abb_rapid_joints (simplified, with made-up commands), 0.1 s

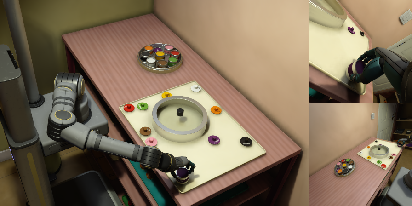R joints 123 78 79 85 -42 44 -51, 303 -458 39, 17 -2 -98, 98 -11 17, 41, tips 13 14 104, 20 65 105, 2 69 105. Torso joints 525. Base. Camera -244 -1098 1141, 40 62 -67, 86 -50 5
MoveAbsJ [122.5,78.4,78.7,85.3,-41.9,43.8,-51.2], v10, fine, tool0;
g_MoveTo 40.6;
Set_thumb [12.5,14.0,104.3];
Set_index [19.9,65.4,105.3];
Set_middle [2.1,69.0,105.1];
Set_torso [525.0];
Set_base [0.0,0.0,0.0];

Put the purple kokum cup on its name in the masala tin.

MoveAbsJ [123.1,75.6,80.8,86.0,-40.4,45.8,-49.9], v150, fine, tool0;
g_MoveTo 26.9;
Set_thumb [15.5,27.0,102.4];
Set_index [16.5,56.9,103.8];
Set_middle [3.9,62.0,104.1];
Set_base [0.2,0.2,0.0];
